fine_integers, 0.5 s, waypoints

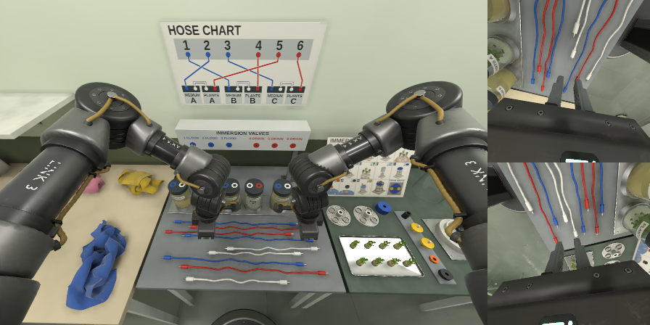R 397 -206 182, -1 -17 -99, 100 -7 0, 21. L 402 125 181, -1 17 -99, -100 -7 -1, 21. Base. Head 0 45. Camera 132 -1 781, 71 0 -70, 0 -100 0
39726,-20560,18211,22070,20619,-1925,2100,40184,12487,18079,-22033,20622,1792,2100,0,0,0,-12,7820

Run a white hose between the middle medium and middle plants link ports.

38729,-20333,14569,21582,21093,-1830,2100,39164,11137,14507,-21144,21480,1815,2100,13,0,0,-10,7817
